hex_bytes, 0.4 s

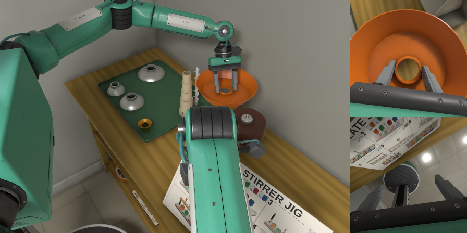R 48 525 289, 0 100 0, 29 0 -96, 110. L 179 648 797, 9 89 -45, -99 1 -17, 57. Camera 878, -1 71 71, 100 2 0

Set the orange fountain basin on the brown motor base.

80280B8038008008000008DC4C6B0886C80770C919
